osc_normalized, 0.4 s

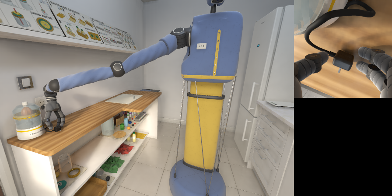R 749 -943 889, 16 22 -96, -93 -30 -22, 55, tips 0 -40 176, 15 38 178, -15 38 178. Base. Camera 1275 29 1328, -87 -41 -26, -42 91 0

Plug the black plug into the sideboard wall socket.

[-0.002, 0.013, 0.005, 0.000, 0.000, 0.000, 0.27, 0.000, 0.000, 0.000, 0.000, 0.000, 0.000, 0.000, 0.000, 0.000, 0.000, 0.000, 0.000]
